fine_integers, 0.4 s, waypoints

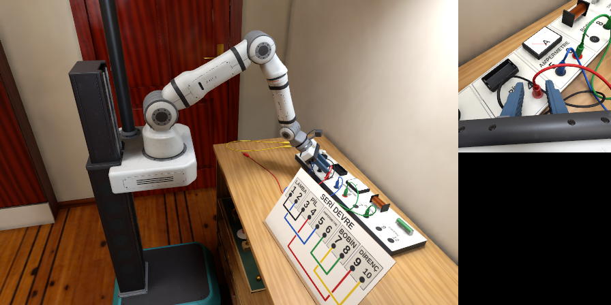R 713 -59 82, 65 -39 -65, -53 -84 -3, 32. Base. Camera 86 -1037 817, 18 83 -53, 98 -20 2
71272,-5851,8155,25646,-7606,11983,3246,0,0,0

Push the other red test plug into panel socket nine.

67822,-2493,14068,28126,-10487,10167,3246,17,1,0
